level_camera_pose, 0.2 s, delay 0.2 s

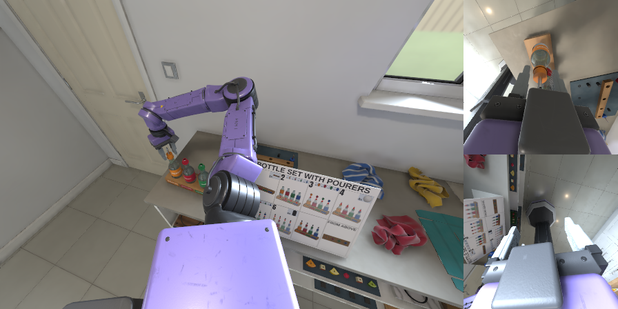R 438 271 -116, 0 100 0, 9 0 -100, 94. L -290 511 501, 0 100 0, 70 0 71, 43. Base. Head 85 46. Camera 704, 0 72 70, 100 0 0
R610568221500600500509500400094 L428628375500600500570500571043 B500500500 E500500

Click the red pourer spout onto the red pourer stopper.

L429611376500600500570500571043 E499500
